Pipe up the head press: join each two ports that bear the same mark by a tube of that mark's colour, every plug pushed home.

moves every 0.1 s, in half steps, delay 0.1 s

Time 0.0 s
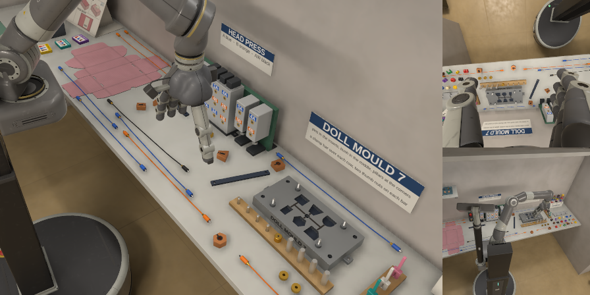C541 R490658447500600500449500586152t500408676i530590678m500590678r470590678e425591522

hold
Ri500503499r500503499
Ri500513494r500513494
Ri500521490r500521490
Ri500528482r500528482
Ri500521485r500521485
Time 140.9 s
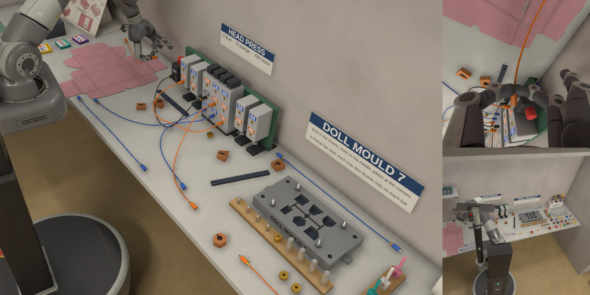C541 R438733666534594503547480586000t500486658i530595676m500506661r470596676e402603591

R475390452497482492500i500504498m500476483r500504498
R478392449497482492500t500516490i500505497m500475482r500504498
R484400441497480492500i500505497m500475481r500504498
R489406428497476492500t500517489m500474480r500504498
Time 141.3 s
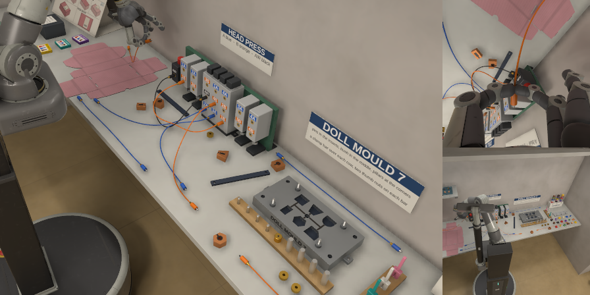C541 R433710655540591508532478592000t500486659i530600673m500506661r470600674e392584574

R498420412499474493500m500473480
R505434400501472494500
R516452391502470496500t500518488m500472478
R524468388502470496500m500471478r500499500
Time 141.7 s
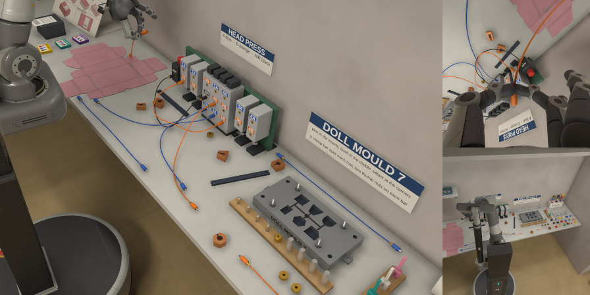C541 R434695634542589518510476596000t500486659i530602672m500506661r470603673e379571549

R525484404502476496500t500519487i500499501m500471477
R523494425501482498500
R523500436500482500500t500518488m500472479r500499501
R522502442502484501500
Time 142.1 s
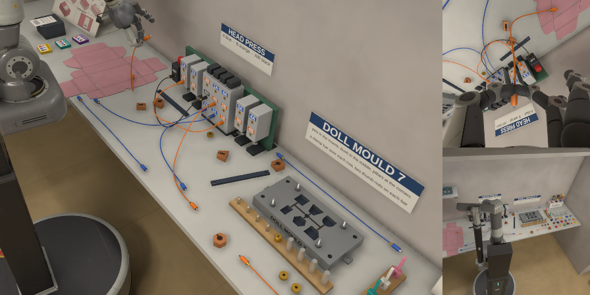C541 R439693616539588526493474596000t500486659i530602673m500506661r470601673e369568536

R522506453502488501500m500472478
R520508463499488502500t500519487m500471477
R520510467499488502500
R520510467501490503500t500518489m500473480r500500499
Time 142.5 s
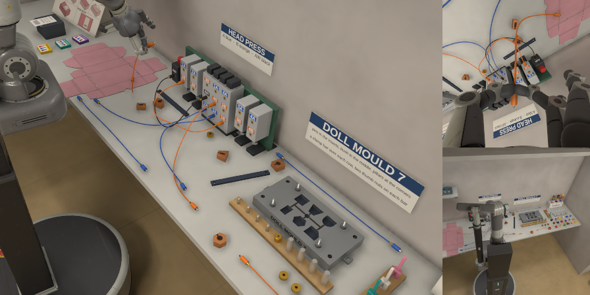C541 R443695607536588531484473595000t500486659i530601673m500506661r470601674e367567534

R519510465502490501500
R521512466500488500500
R525516467499488502500t500518487m500472478r500501500
R526520470501488503500t500519487m500471477
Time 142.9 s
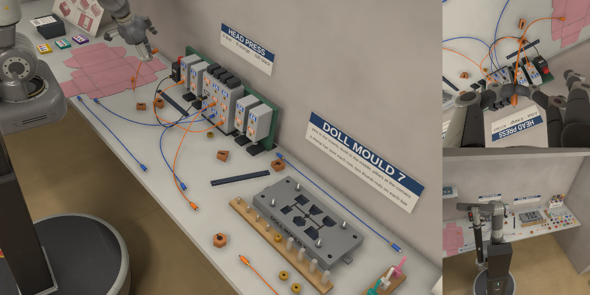C541 R448698600532588534477472593000t500486659i530601673m500506662r470601673e369567533

R528522471501488503500m500470476
R526522470501488503500t500520486
R531524468501488503500i500499500m500469475r500499500
R543538460500484504500t500518487m500472478e570514495
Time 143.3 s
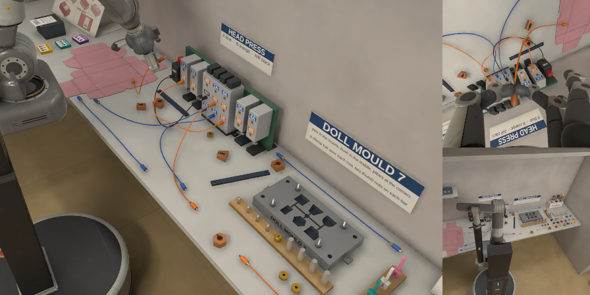C541 R454703593527589538470471591000t500486659i530601673m500506662r470601673e377569534

R556552454500478504500t500516489i500501499m500475481r500501500
R569566449501474507500t500514491i500503498m500478484r500503499
R576576450501474509500t500512492i500505497m500481487r500505498
R577578452498476510500i500505497m500480486r500505497
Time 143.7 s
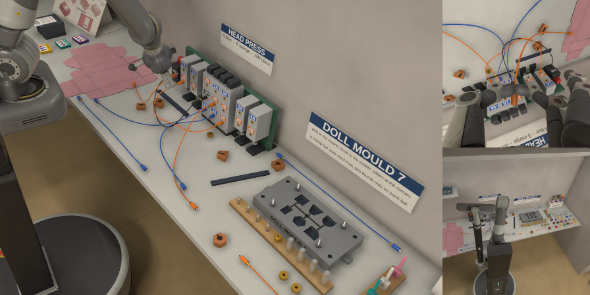C541 R468716583515590542456468584000t500486659i530603672m500506662r470603672e402576531

R576580454496476509500
R578580459497476507500t500513491i500503498m500479485
R579584468498478506500
R577584492498484504500t500514491i500501500m500477484e595588492
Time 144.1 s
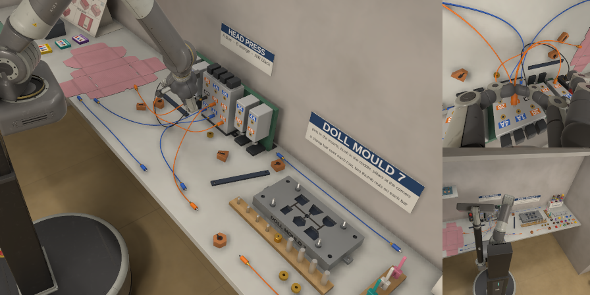C541 R485735574501591542443466575000t500486659i530607670m500506662r470607670e427593528

R574584521499492502500e585590506
R569572538t500515490m500476483r500499500
R559558545498500499500
R546534541t500516489i500498501m500475481r500499501
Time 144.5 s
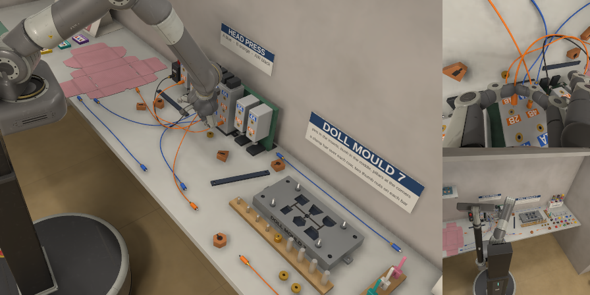C541 R500751580496591541441465572000t500486659i530607670m500506662r470606670e443612532

R536512533
R522500520t500517488i500498501m500474480r500498501
Ri500496502r500495502
R501498503t500514491i500492504m500478485r500494503
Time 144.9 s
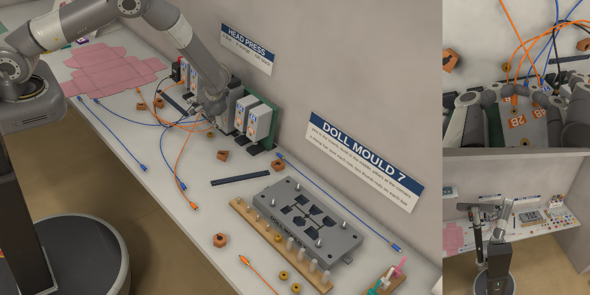C541 R505753584497591541441466573000t500486659i530605671m500506662r470604672e445616535

R499498502501500498500t500513492i500492504m500480486r500492504
Ri500493504
Ri500504498r500504498
Ri500517490r500519489
